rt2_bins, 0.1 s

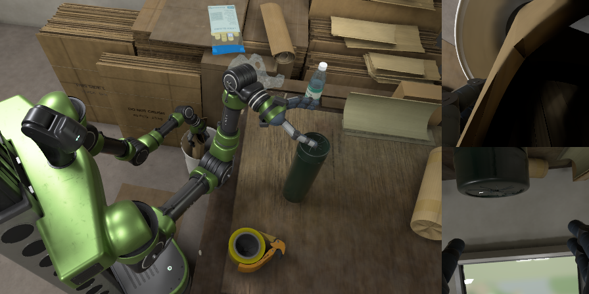R 630 -269 1085, 68 -68 -28, 71 71 0, 123, tips 0 -71 145, 12 70 147, -12 70 147. L 621 336 316, -13 -14 -98, 93 -35 -8, 37, tips 0 29 145, 12 -25 146, -12 -26 146. Camera 78 -581 1781, 35 46 -82, 81 -59 2

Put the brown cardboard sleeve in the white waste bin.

0 128 128 128 128 128 128 5 128 128 128 128 128 128 128 128 128 128 128 126 128 128 128 210 128 128 128 128 128 128 128 128 128
